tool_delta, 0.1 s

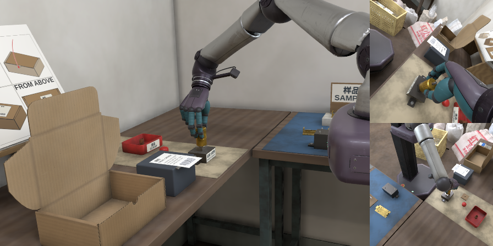R 27 346 1201, 1 100 0, -43 0 -90, 24, tips 15 23 124, 25 62 126, 6 63 125, -10 42 56, -22 42 51. Base. Camera 431, -1 25 97, 100 6 0

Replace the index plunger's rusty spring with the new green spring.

R500500500499499568485t502522494i497487496m500493497r500501499l500500500 B500500500
